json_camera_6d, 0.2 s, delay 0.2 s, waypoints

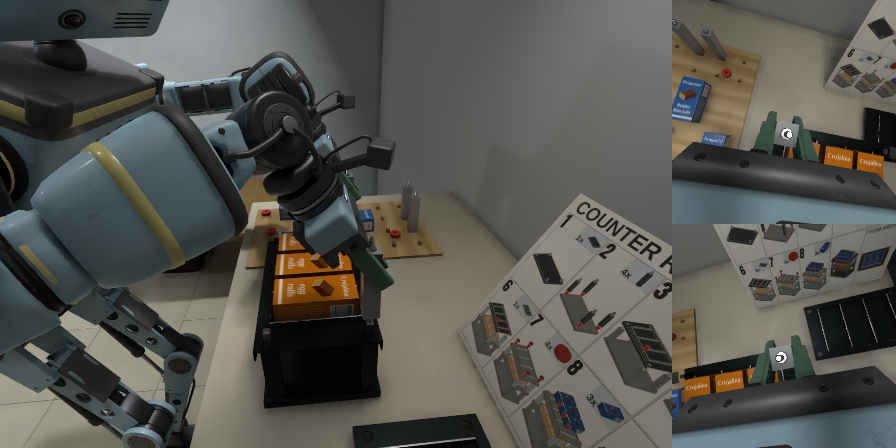R 53 58 436, 58 68 44, 9 48 -87, 21. L 30 -59 648, 58 69 44, 9 48 -87, 21. Base. Camera 1307, -2 -88 -48
{"right": {"position": [0.053, 0.058, 0.436], "rotation": [0.809, -0.547, -0.216, 0.094, 0.483, -0.871], "gripper": 0.021}, "left": {"position": [0.030, -0.059, 0.648], "rotation": [0.809, -0.547, -0.217, 0.091, 0.480, -0.873], "gripper": 0.021}, "base": [0.000, 0.000, 0.000]}

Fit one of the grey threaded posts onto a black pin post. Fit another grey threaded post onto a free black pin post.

{"right": {"position": [0.053, 0.065, 0.440], "rotation": [0.809, -0.548, -0.215, 0.095, 0.483, -0.871], "gripper": 0.000}, "left": {"position": [0.030, -0.053, 0.652], "rotation": [0.808, -0.550, -0.211, 0.100, 0.480, -0.872], "gripper": 0.000}, "base": [0.000, 0.000, 0.000]}
